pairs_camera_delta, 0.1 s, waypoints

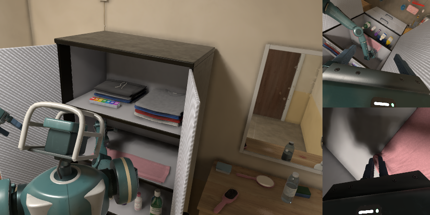R -380 248 1676, -6 67 74, 50 66 -56, 14. L -634 102 1079, 46 61 64, -88 21 44, 110. Camera 1799, 8 -91 -41

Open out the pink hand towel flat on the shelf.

R: position x=-1 y=+0 z=+2 rotation rx=+0.0 ry=+0.1 rz=+0.3 grip=+15 | L: position x=+0 y=-1 z=+0
